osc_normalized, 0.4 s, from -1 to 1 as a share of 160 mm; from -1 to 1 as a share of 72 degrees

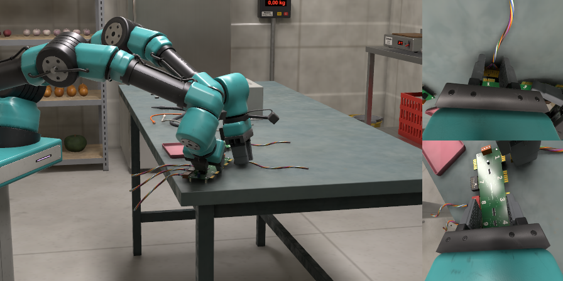R 786 -73 28, -12 78 -62, 99 7 -10, 51. L 845 35 21, 21 1 -98, 4 -100 0, 29. Camera 1399 -1726 487, -34 92 -22, 94 35 1

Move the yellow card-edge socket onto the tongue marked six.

[0.000, 0.000, 0.000, 0.000, 0.000, 0.000, 0.20, -0.001, 0.000, 0.038, 0.000, 0.000, 0.000, 0.61]
